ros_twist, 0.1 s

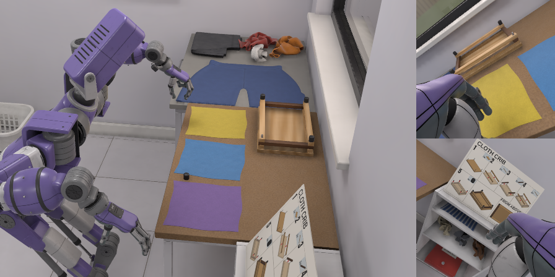R 336 -466 203, 0 0 -100, 100 0 0, 96, tips 15 -12 123, 21 106 124, 4 106 125, -13 107 122. L 346 501 142, 0 0 -100, -99 -15 0, 34, tips 14 -22 124, 23 -72 125, 6 -71 125, -10 -40 66. Base. Camera 627 -1505 1209, -7 84 -53, 99 10 3

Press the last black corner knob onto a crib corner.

right_twist: {linear: {x: 0.000, y: 0.000, z: 0.000}, angular: {x: 0.00, y: 0.00, z: 0.00}}
right_gripper: {position: 0.096}
right_thumb: {thumb_x: 0.000, thumb_y: 0.000, thumb_z: 0.000}
right_index: {index_x: 0.000, index_y: 0.000, index_z: 0.000}
right_middle: {middle_x: 0.000, middle_y: 0.000, middle_z: 0.000}
right_ring: {ring_x: 0.000, ring_y: 0.000, ring_z: 0.000}
left_twist: {linear: {x: 0.094, y: -0.182, z: -0.015}, angular: {x: 0.03, y: 0.02, z: -0.35}}
left_gripper: {position: 0.035}
left_thumb: {thumb_x: 0.000, thumb_y: 0.000, thumb_z: 0.000}
left_index: {index_x: 0.000, index_y: 0.000, index_z: 0.000}
left_middle: {middle_x: 0.000, middle_y: 0.000, middle_z: 0.000}
left_ring: {ring_x: 0.000, ring_y: 0.000, ring_z: 0.000}
cmd_vel: {linear: {x: 0.000, y: 0.000}, angular: {z: 0.00}}
